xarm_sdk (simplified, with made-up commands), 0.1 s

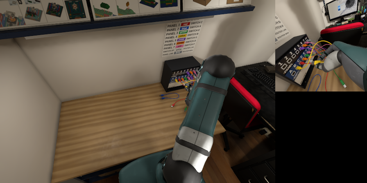R 555 -379 1017, 85 3 -52, -2 -100 -9, 1, tips 13 34 124, 16 56 126, 6 45 64. Base. Head -15 49. Camera 15 153 1725, 64 -17 -75, -26 -97 0
arm.set_servo_cartesian([554.9, -378.5, 1017.3, -170.7, -58.2, -9.1])
arm.set_gripper_position(13)
arm.move_thumb(12.9, 33.9, 124.3)
arm.move_index(16.4, 56.0, 125.9)
arm.move_middle(6.3, 44.7, 63.5)
base.move(0.0, 0.0, 0.0)
head.move(-14.8, 48.7)

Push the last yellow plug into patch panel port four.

arm.set_servo_cartesian([599.8, -414.1, 1035.0, -172.8, -58.8, -6.8])
arm.set_gripper_position(3)
arm.move_thumb(18.0, 60.0, 114.3)
arm.move_index(21.0, 29.1, 112.9)
arm.move_middle(6.2, 43.9, 64.0)
base.move(0.1, 0.0, 0.0)
